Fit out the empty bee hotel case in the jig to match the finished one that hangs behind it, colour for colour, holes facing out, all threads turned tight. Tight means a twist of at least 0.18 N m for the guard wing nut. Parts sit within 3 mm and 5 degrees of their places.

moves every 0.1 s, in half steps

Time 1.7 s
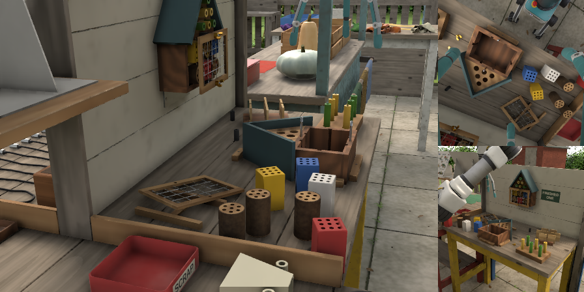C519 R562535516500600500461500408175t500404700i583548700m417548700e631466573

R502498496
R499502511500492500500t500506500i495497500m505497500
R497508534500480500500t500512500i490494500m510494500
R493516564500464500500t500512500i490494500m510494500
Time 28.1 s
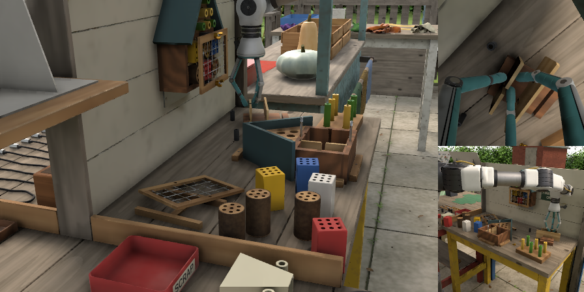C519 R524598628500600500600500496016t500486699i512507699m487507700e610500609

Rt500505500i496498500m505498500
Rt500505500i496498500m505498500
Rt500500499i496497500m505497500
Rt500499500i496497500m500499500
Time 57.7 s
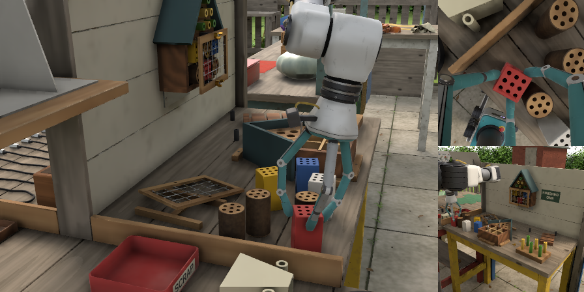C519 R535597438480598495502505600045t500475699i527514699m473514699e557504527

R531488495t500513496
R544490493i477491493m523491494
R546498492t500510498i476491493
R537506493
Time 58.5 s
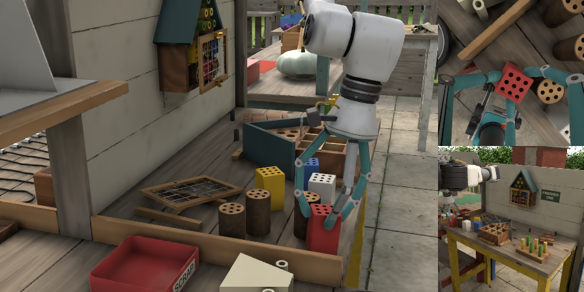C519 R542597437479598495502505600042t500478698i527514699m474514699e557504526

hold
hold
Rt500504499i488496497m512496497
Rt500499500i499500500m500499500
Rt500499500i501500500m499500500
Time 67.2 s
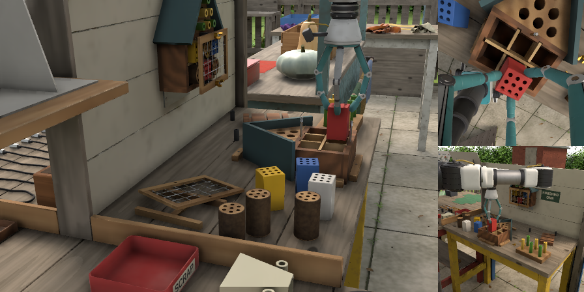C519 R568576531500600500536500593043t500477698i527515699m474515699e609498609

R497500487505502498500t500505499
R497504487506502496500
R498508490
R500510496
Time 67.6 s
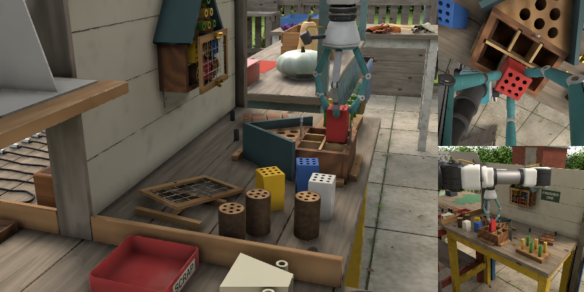C519 R568578530502600503537497593043t500477698i527515699m474515699e605498607

R504512497t500505499m527495493
R504512497m527495492
R502514496
R502514496
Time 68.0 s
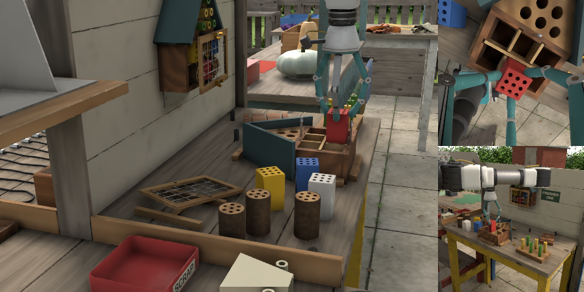C519 R568580530502600503537497593043t500477698i527515699m474515699e605498607

R501514498i473494492m526494492
R503512499
R503512499t500504499
R503512499
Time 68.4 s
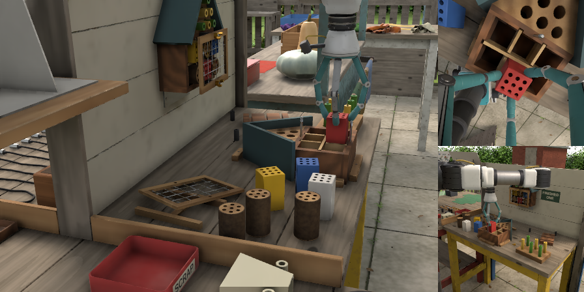C519 R568582530502600503537497593043t500477698i527515699m474515699e605499607

R504514497
R502514496
R502514496
R501512498
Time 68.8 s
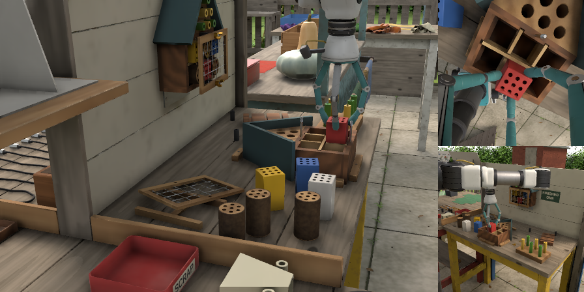C519 R568585530502600503537497593043t500477698i527515699m474515699e605500606

R501512498
R503512499
R504512497
R504514497
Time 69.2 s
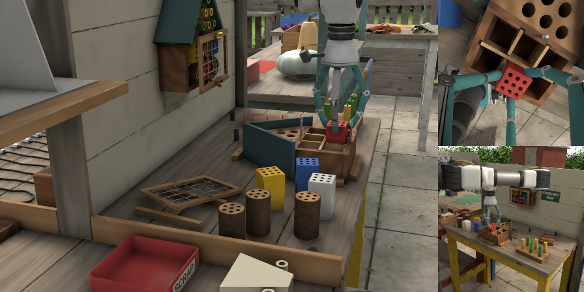C519 R568587530502600503537497593043t500477698i527515699m474515699e604501606

R501514498
R501514498
R501512498
R504512497
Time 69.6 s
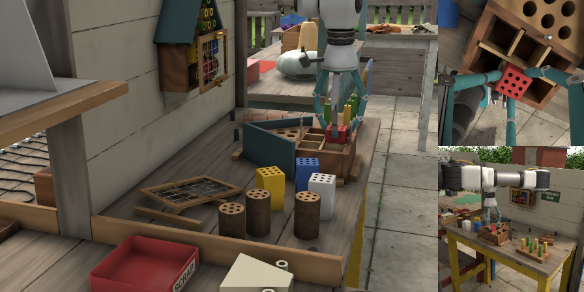C519 R568590530502600503537497593043t500477698i527515699m474515699e604502606

R504512497
R504512497e504500502
R501512498e502496501
R501512498
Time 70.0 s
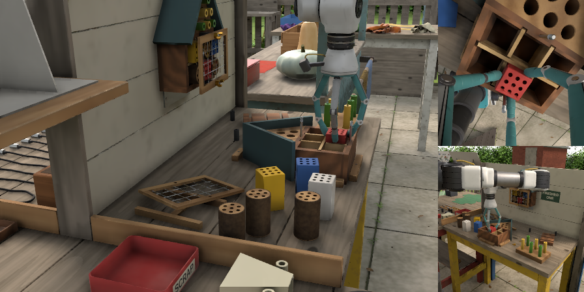C519 R568592530502600503537497593043t500477698i527515699m474515699e604502606

R501512498
R504510497
R503508499
R501496498i474494493
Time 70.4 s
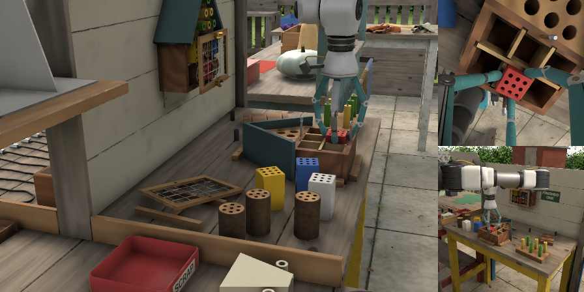C519 R568593530502600503537497593043t500477698i526515699m474515699e603502606

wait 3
R504498497
hold
Rt500502500i487497497m514497497
Rt500499500i500500501m500500501
Ri501500500m499500500
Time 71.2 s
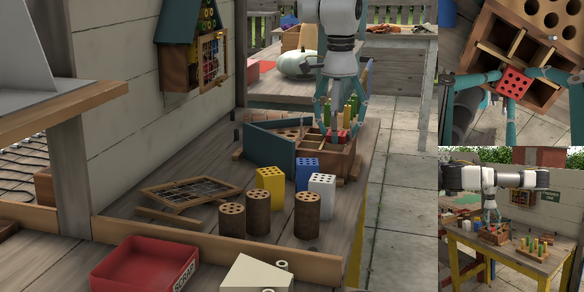C519 R568593530502600503537497593046t500476698i528516699m472516700e603502606

Rt500498500i501501500m499501500
Rt500498500i501501499m499501499
Rt500497500i502502500m498502500
Rt500491500i505503500m495503500
Rt500491500m496502500
Rt500494501i501501500m499501500
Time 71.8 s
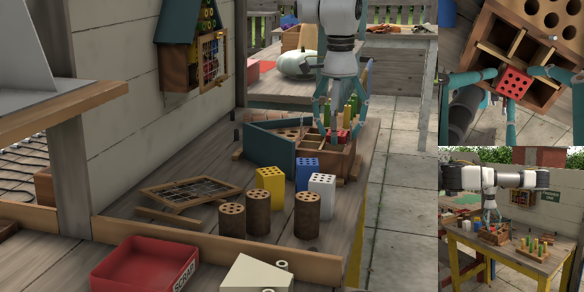C519 R568593530502600503537497593060t500466699i533519699m467518699e603502606

Rt500497501i499499500
R503486499
R503464499
R500434491
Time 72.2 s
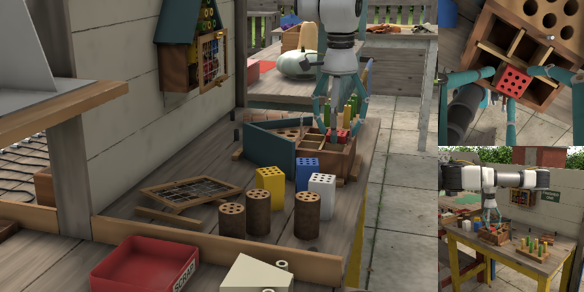C519 R568592530502600503537497593061t500464700i532518699m468519699e604501606

R494408479500498500500
R484406450500494500500
R470428412500490500500
R455456378500488500500
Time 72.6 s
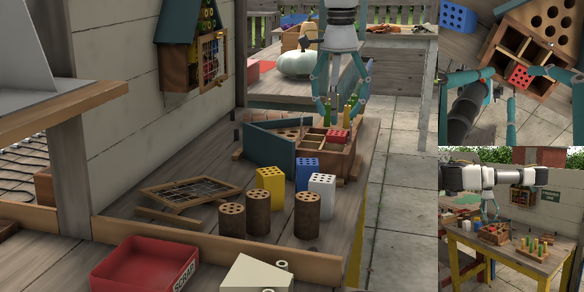C519 R565578522502600502534497594061t500464700i532518699m468519699e599498603

R448480356499486502500
R445492348497486501500e384490387
R448496347497486501500e392490380
R448498347497486501500
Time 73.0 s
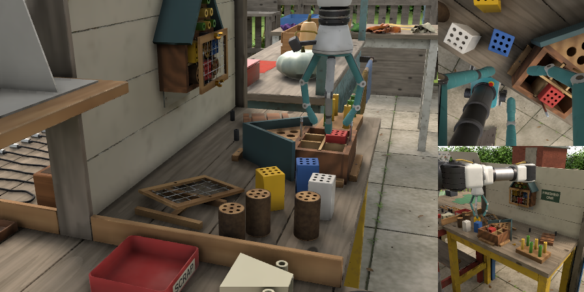C519 R557576502502600502528498596061t500464700i532518699m468519699e579496585

R447498349497486501500
R445496348496486503500
R445496348496486503500
R448498347496486503500
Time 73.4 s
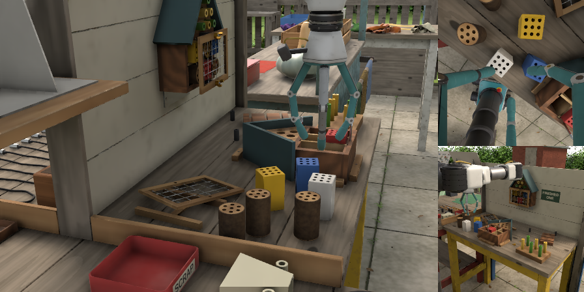C519 R547576476501600501519499598061t500464700i532518699m468519699e565496564

R447502349498484504500
R453516365498486504500
R463540393
R477556429497494501500
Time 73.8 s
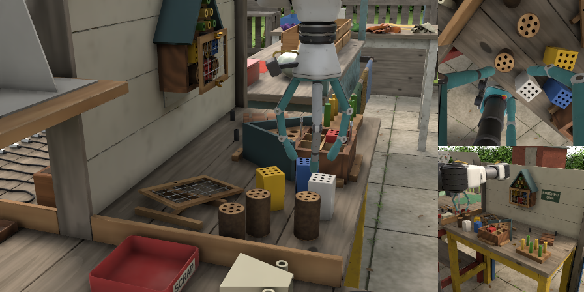C519 R539580455501600501513499599061t500464700i532518699m468519699e558498543

R489562463
R495548484
R500530496499498502500
hold
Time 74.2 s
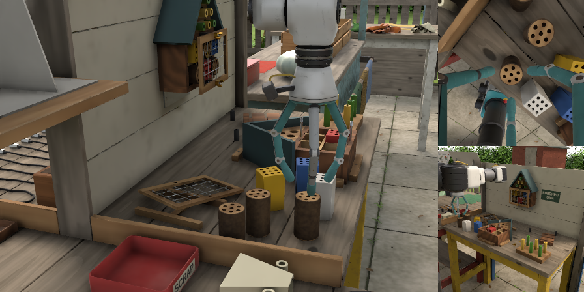C519 R538587452501600500511500599061t500464700i532518699m468519699e558503538

R503502499
hold
hold
R500514496t500499500i500501500
R498532495
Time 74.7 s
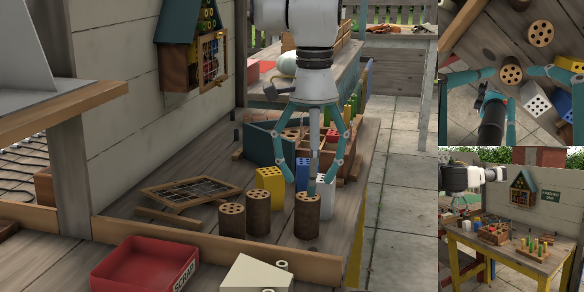C519 R538588452500600500511500599061t500463700i532518699m468519699e558504538

R498546495
R499546497
R501532498499500502500
hold
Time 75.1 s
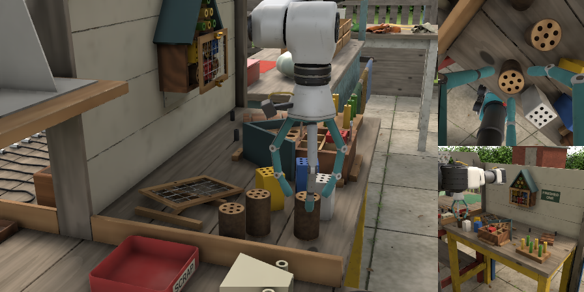C519 R537595452500600500511500599062t500463700i532519699m468519699e558507537

hold
hold
hold
Rt500503500i498499500m502499500
Rt500505500i497497500m504497500
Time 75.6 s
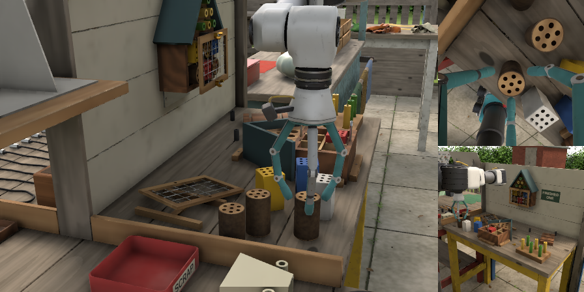C519 R537596452500600499511501599059t500465700i531518699m469518699e558508537

Rt500505500i497497500
Rt500505500i496498500m504497500
Rt500505500i496498500m504498500
Rt500505500i496498500m504498500
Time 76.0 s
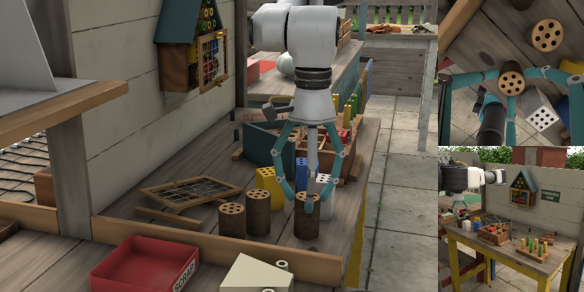C519 R537596452500600499511501599046t500472700i526515699m474515699e558508537

Rt500505500i496498500m504498500
Rt500505500i496498500m504498500
Rt500501500i499500500m501499500
Rt500507498i492495498m509495498
Rt500513496i484490495m517490495
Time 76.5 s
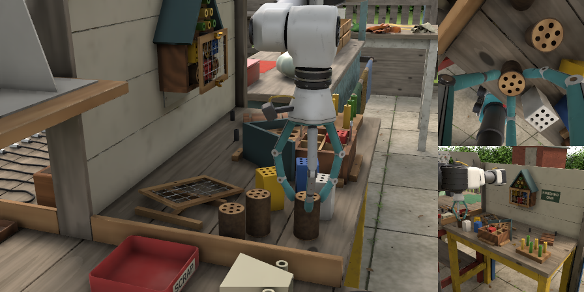C519 R537596452500600499511501599041t500475699i524514699m476514700e558508537

Rt500517494i479487493m522487492
R503494499t500516495
R503472499
R504444497m520487493
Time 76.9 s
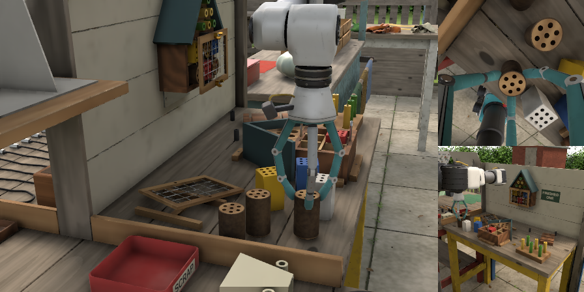C519 R537594452500600500511501599040t500476699i524514699m477514699e558508538

R502404496i479488493
R503374499
R505350509
R509346527
